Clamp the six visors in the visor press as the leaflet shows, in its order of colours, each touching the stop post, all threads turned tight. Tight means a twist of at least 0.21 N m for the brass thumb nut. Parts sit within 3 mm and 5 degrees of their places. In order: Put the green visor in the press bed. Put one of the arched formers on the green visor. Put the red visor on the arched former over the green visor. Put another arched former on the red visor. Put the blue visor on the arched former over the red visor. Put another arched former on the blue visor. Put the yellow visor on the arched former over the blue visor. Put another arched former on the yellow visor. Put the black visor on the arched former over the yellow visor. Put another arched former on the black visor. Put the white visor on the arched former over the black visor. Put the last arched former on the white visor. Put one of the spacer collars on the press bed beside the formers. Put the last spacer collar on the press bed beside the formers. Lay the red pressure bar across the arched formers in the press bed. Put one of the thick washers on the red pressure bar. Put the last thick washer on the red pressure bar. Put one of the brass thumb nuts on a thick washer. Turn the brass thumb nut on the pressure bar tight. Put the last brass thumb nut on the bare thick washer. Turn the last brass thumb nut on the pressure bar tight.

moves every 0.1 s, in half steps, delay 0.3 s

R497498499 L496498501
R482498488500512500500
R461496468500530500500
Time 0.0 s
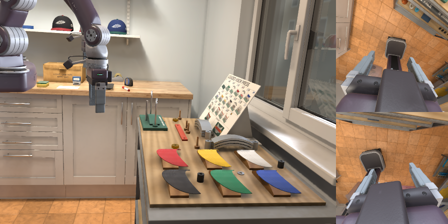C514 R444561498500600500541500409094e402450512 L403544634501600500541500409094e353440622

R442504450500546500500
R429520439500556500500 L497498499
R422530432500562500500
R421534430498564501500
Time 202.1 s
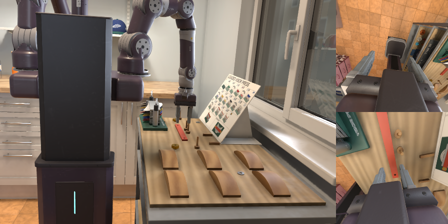C514 R523596593499600501599501511042e510470583 L377544623500600501599500514094e375442571

hold
hold
R499522498
R499546498
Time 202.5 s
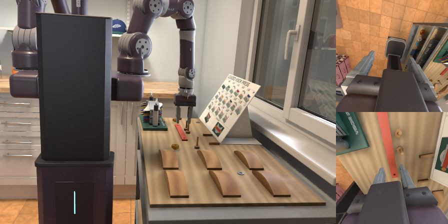C514 R523596593500600500599500512042e510470583 L377544623500600501599500514094e375442571

R499554496e512552507 Le500498500
R499548496e502548499 Le500496500
R498534497e502536499
R496522498e498524501 Le499500498
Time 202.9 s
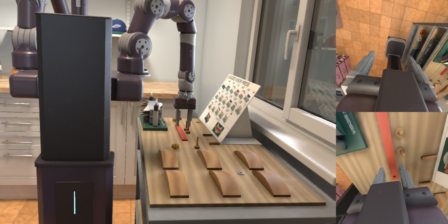C514 R523601593500600500599500512042e512475585 L377544623500600501599500514094e375442571

R497516499e496518498 Le500498500
R499514498e499516498
Re499510498 Le500500500
hold
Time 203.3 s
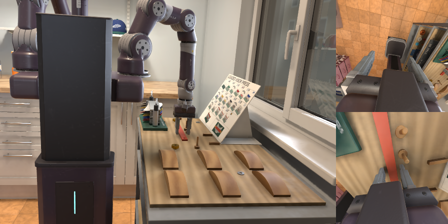C514 R523609592500600500599500512042e513483585 L377544623500600501599500514094e375442571

hold
hold
hold
R499498498500500500460
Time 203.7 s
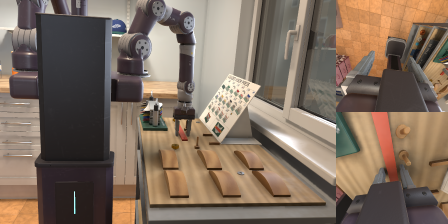C514 R523611592500600500599500512042e512485584 L377544623500600501599500514094e375441571

R499498498500500500460
R499498498500500500463
hold
hold
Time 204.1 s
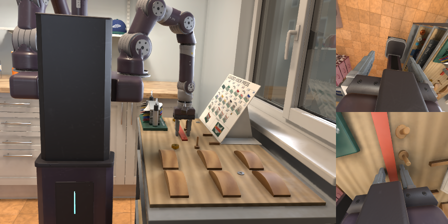C514 R523611592500600500599500512037e512485584 L377544623500600501599500514094e375441571

hold
hold
R498478497
R496458501
R488436511
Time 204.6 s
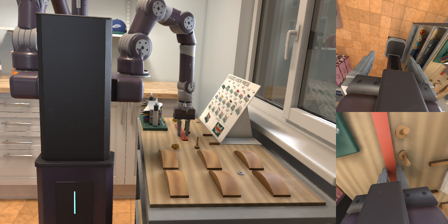C514 R523611592500600500599500512025e512485584 L377544623500600501599500514094e375441571

R477422520
R464420532500498500500
R453424544
R449426549501498502500
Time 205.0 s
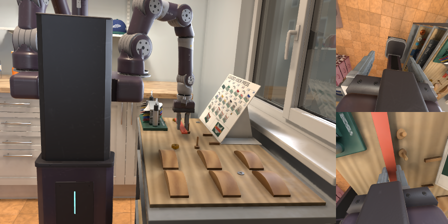C514 R522601594500600500599500512025e509478583 L377544623500600501599500514094e375441571

R449426549
R449428549501498502500
R447430551501496502500
R444434553
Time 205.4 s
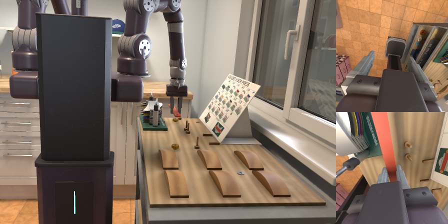C514 R512585603501600500599499513025e496464584 L377544623500600501599500514094e375441571

R444444556
R449466549502498503500
R459486540
R477496523
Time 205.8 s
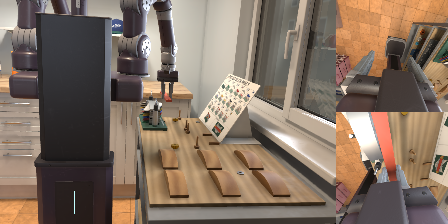C514 R501571615502600500599498515025e485455582 L377544623500600501599500514094e375441571

R491498508
hold
hold
hold
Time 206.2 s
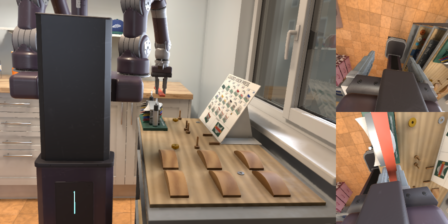C514 R494568622500600500599500516025e480453584 L377544624500600501599500514094e375441571

hold
hold
hold
hold
R482502505
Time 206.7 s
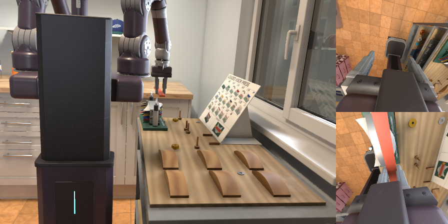C514 R494568622500600500599500516025e480453585 L377544623500600501599500514094e375441571

R465508512498498501500
R466512511
R480514506
R491516501
R499516498
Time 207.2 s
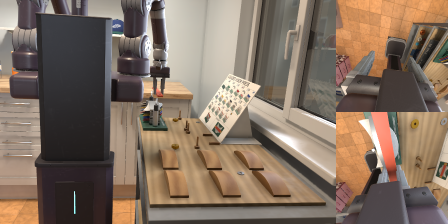C514 R491570623500600500599500516025e478454586 L377544623500600501599500514094e375441571

R501508497
hold
hold
R499514498
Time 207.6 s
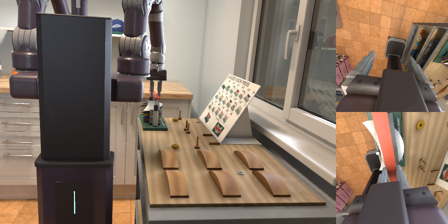C514 R488573625499600499599501517025e478457589 L377544623500600501599500514094e375441571

R501530497
R501530497
R499520498
R501512497
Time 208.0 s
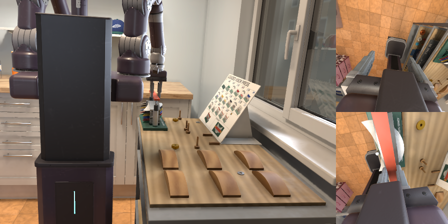C514 R488574624499600500599501517025e478458590 L377544623500600501599500514094e375441571

hold
hold
hold
R499508496502498499500
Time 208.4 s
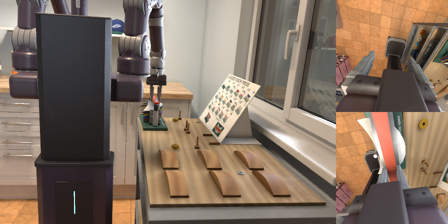C514 R488579625500600499599501517025e479460593 L377544623500600501599500514094e375441571

R498508497502496499500
R498508497501498502500
R501508497501502502500
hold
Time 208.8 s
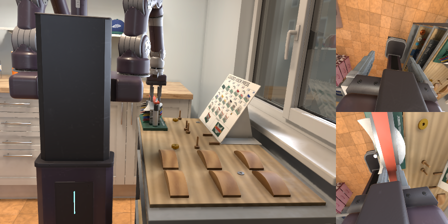C514 R488579625500600499599500517025e479460593 L377544623500600501599500514094e375441571

R502508496502504499500
hold
R501508497500500500500
hold
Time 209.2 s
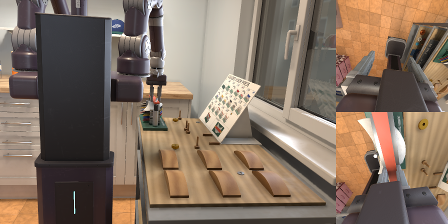C514 R488579625500600499599501517025e479460593 L377544623500600501599500514094e375441571

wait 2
R499502496
R499498496
R498498497
hold
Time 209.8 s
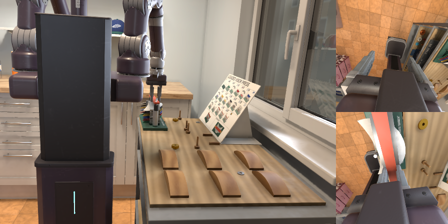C514 R488579625500600500599500516025e479460593 L377544623500600501599500514094e375441571

R498500497
R498502497
R498504497
R499506496
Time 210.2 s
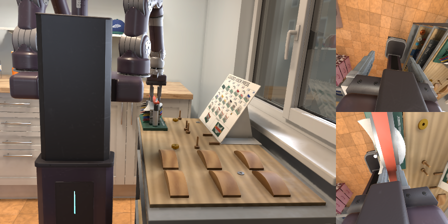C514 R488579625500600500599500516025e479460593 L377544623500600501599500514094e375441571

R499506496
R501506497
hold
hold
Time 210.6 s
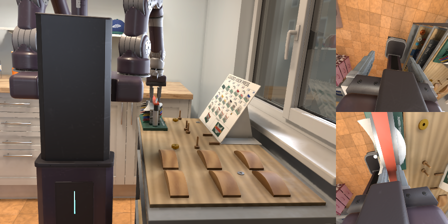C514 R488580624500600501599500516025e479461593 L377544623500600501599500514094e375441571

hold
R499498496497500499510
hold
R499496498
hold
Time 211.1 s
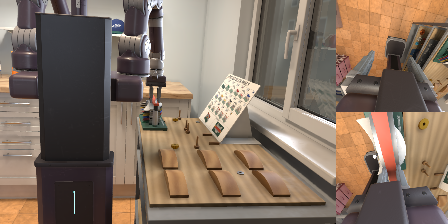C514 R488581624500600501599500516025e479461593 L377544623500600501599500514094e375441571

hold
hold
R504468499500502500505
R513442505500510500500
R540456519500532500500
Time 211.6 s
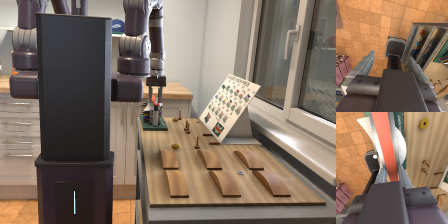C514 R488580624500600499599500516035e479461593 L377544623500600501599500514094e375441571

R566488533500554500500
R583512543500564500500
R587526545500566500500
R587534545502568499500
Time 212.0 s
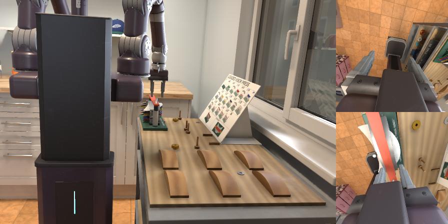C514 R492573626500600500600500506040e480457590 L377544623500600501599500514094e375441571

R585536543501568497500
R583536540501566497500
R583536540501566497500
R583538543502566496500
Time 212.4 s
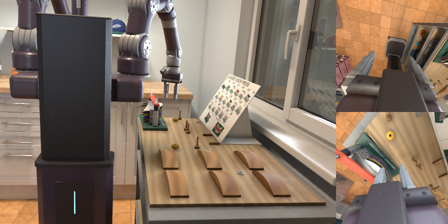C514 R510578636499600500591501459040e491465598 L377544624500600501599500514094e375441571

R583540543502566496500
R583540543502564499500
R579540541502562499500
R566534533502552496500
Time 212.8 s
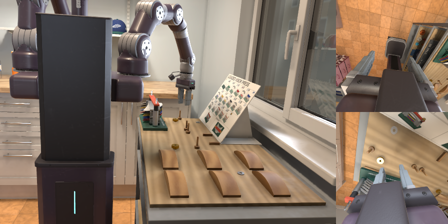C514 R527586645499600499561500421040e502478605 L377544623500600501599500514094e375441571

R547524523502538496500
R526510514503522498500
hold
hold
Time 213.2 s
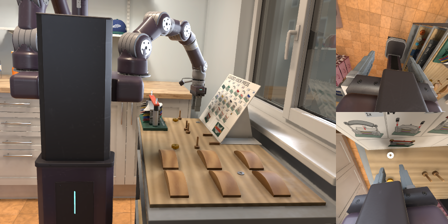C514 R544594653499600499522499403040e511494610 L377544623500600501599500514094e375441571

hold
R499498498
hold
hold
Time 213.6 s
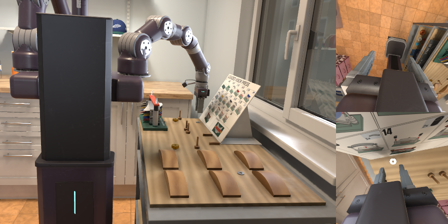C514 R547596655500600500513500401040e513498610 L377544623500600501599500514094e375441571

hold
hold
hold
R498496497
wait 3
R498522494
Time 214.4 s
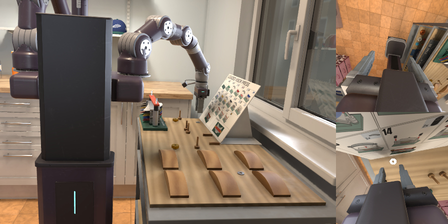C514 R547596655500600500513500401040e513498610 L377544623500600501599500514094e375441571

R498546489
R498554489
R499546496
R499532498
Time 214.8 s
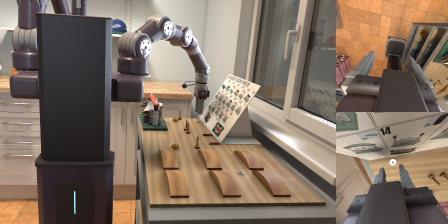C514 R547599654500600500513500401040e513499610 L377544623500600501599500514094e375441571

R499520498
R499514498
R498514497
R499508498
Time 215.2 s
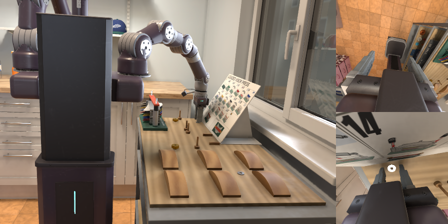C514 R547609654500600500513500401040e514507611 L377544623500600501599500514094e375441571

hold
R499500498
hold
hold
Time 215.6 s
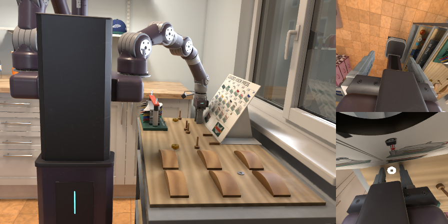C514 R547611654500600500513500401040e514509611 L377544623500600501599500514094e375441571

hold
R499498498
hold
hold
R499498498500500500460
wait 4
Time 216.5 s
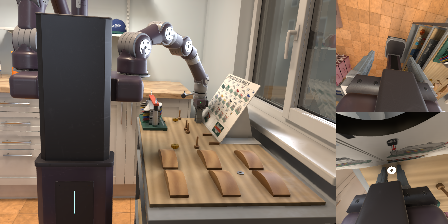C514 R547611654500600500513500401023e514509611 L377544623500600501599500514094e375441571

hold
R498478497
R493456497
R472438502
R445434504
R422438507498498501500
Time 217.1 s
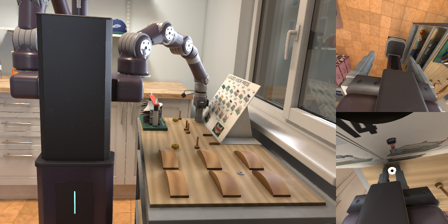C514 R547608654500600500513500401022e514508611 L377544623500600501599500514094e375441571

R409446509
R405450509498498501500
R405448507
R406446508
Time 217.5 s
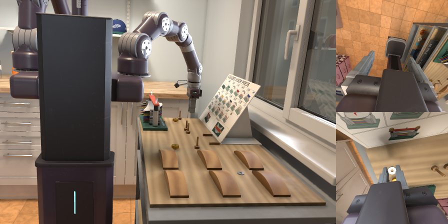C514 R535596655501600500514500401022e507494611 L377544623500600501599500514094e375441571

R406444508499498503500
R408444507
R409442509
R407444510498498501500
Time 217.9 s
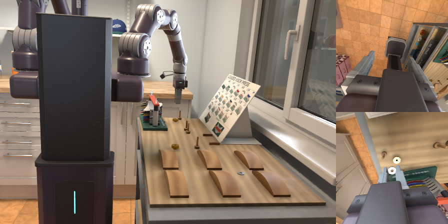C514 R515585658501600500514500401022e495481611 L377544623500600501599500514094e375441571

R410446510
R425458508
R443470505
R467484501
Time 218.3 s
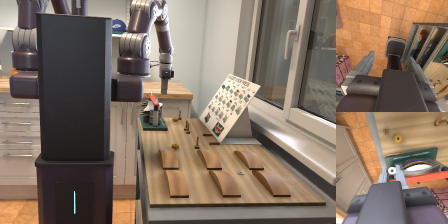C514 R496574660501600500516500401022e484471610 L377544623500600501599500514094e375441571

hold
hold
hold
R499498498
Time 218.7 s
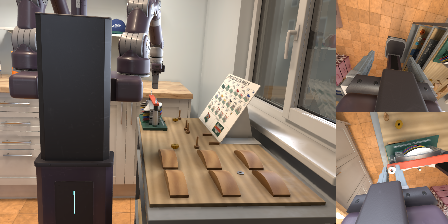C514 R486569661500600499516499401022e477467608 L377544623500600501599500514094e375441571

hold
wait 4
R485504496502500499500
R473508492
R477510494
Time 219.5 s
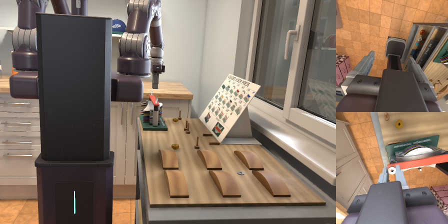C514 R486569662500600499516499401022e477467609 L377544623500600501599500514094e375441571

R488510496
R496512498
R501512497
R501506497
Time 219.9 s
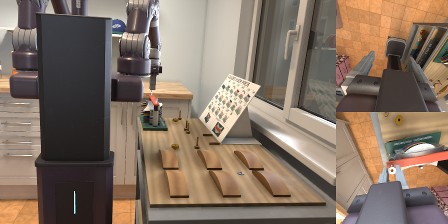C514 R482571661501600500516500401022e475467609 L377544623500600501599500514094e375441571

hold
hold
R498512497
R499526498
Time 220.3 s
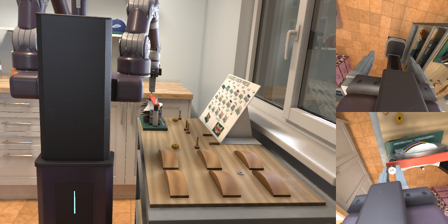C514 R482573661500600500516500401022e475469610 L377544623500600501599500514094e375441571

R500526500503498501500
R502518499
R501506497
hold
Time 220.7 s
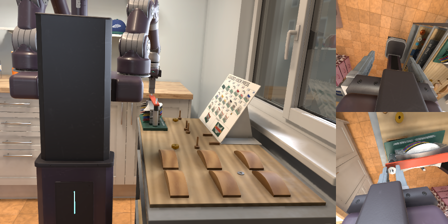C514 R482576661500600500516500401022e475471611 L377544623500600501599500514094e375441571

hold
hold
hold
hold
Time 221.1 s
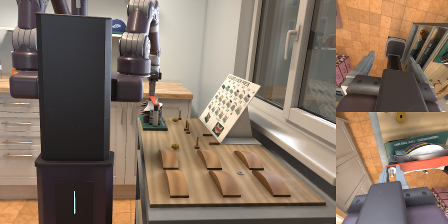C514 R482578661500600501517501401022e475472611 L377544623500600501599500514094e375441571

R499500498
hold
hold
R501500497500502500510
R501498497500502500508
R501498497500500500500
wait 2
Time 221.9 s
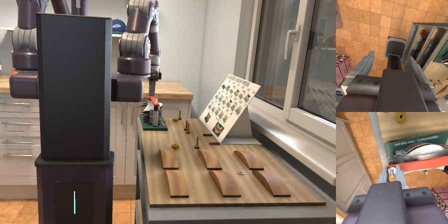C514 R482578661500600501516501401031e475472611 L377544623500600501599500514094e375441571

hold
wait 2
R499462498
R503432493500502500500
R522440465500510500500
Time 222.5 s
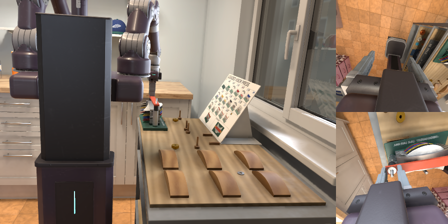C514 R482579661500600501516501401030e475472611 L377544623500600501599500514094e375441571

R544470433500518500500
R557496417500524500500
R561512412497526499500
R562518409497528499500e531492457 Le501498502
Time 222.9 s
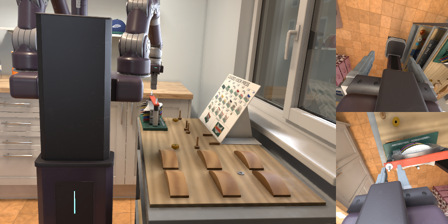C514 R485568656500600501511501401030e476465606 L377544623500600501599500514094e375441571

R562518409499528498500
R562518409499528498500
R562518409497528499500
R562520409497528499500
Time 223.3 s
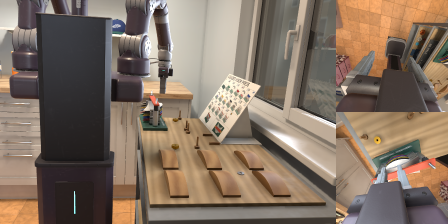C514 R498571638500600501492501400030e482460597 L377544623500600501599500514094e375441571

R562520407499526498500
R563518408499526498500
R562518409499528498500
R562518409499528498500
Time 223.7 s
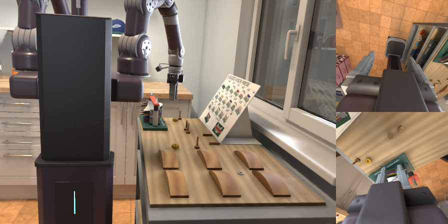C514 R512575620500600501472501404030e490459588 L377544623500600501599500514094e375441571

R562518409499526498500
R562518409497526499500
R562520409497528499500
R562520409499528498500
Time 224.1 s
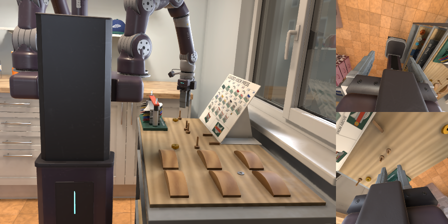C514 R525579601499600501453501412030e499460580 L377544623500600501599500514094e375441571

R562518409498528497500
R562518409496528498500
R562520409497526499500
R562520409499526498500
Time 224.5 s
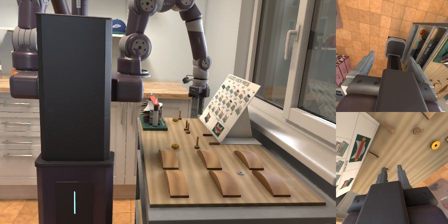C514 R539584582499600502437501423030e509463570 L377544623500600501599500514094e375441571

R562518409498528497500
R562518409496528498500
R563518411497528499500
R563520411499526498500
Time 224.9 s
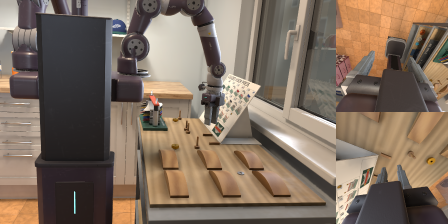C514 R550588566499600501424500435030e518469559 L377544623500600501599500514094e375441571

R564518410499526498500
R564518410499528498500
R559518413497528499500
R550516427496522498500
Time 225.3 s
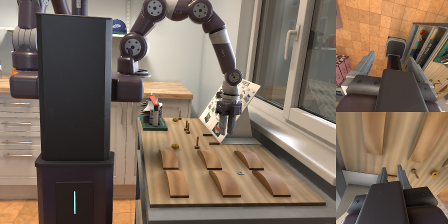C514 R565593544499600501412500453030e526476548 L377544623500600501599500514094e375441571

R538512445498516497500
R522504468
R507500488499504498500
hold
